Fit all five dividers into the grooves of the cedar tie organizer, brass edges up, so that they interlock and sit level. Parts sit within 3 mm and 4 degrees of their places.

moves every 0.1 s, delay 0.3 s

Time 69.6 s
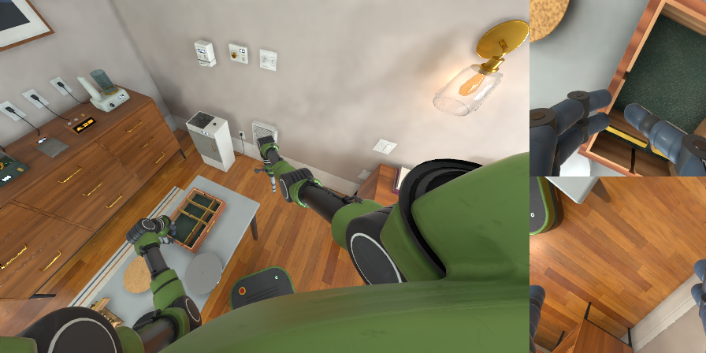C557 R504715386500600500467500594126t500425646i512574647m488574647e525628327 L380723302498599487503513599012t500515645i512486646m488486647e441656229

L466500433499478500500
L466500433498479500500
L466500433498479500500
L466500434498479500500
L466500433498478500500
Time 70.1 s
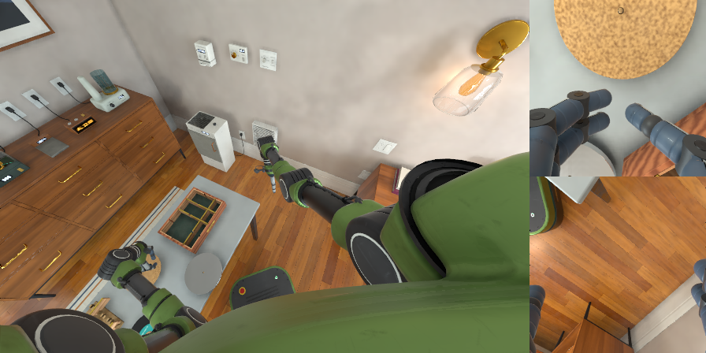C557 R504715386500600500467500594126t500425646i512574647m488574647e525628327 L366723274504599486471514595012t500515645i512486646m488486647e446655226

L466500433499478500500
L466500433499478499500
L465500433499478499500
L466500433498478499500
L466500433499478500500
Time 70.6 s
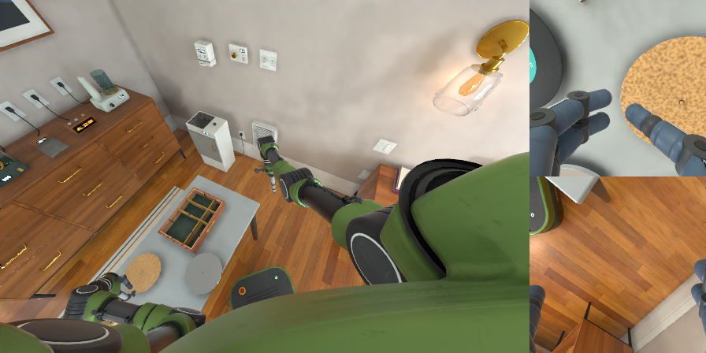C557 R504715386500600500467500594126t500425646i512574647m488574647e525628327 L352723245509599487442515580012t500515645i512486646m488486647e441656227

L466500434499479500500
L468502437499480500500
L471504443499482500500
L478508454499485500500
L484510466499489500500
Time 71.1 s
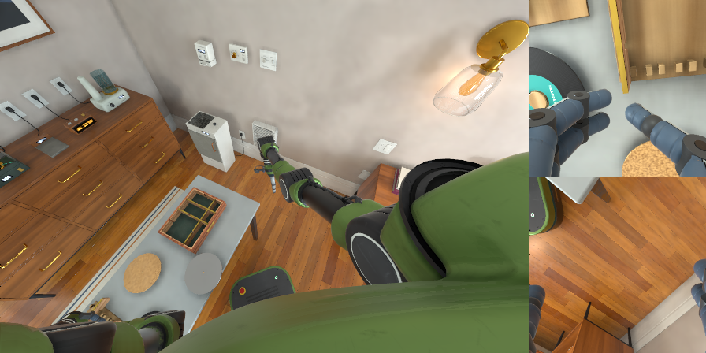C557 R504715386500600500467500594126t500425646i512574647m488574647e525628327 L337724217514599491420517557012t500515645i512486646m488486647e426654224

L491508480
hold
hold
hold
L502499500
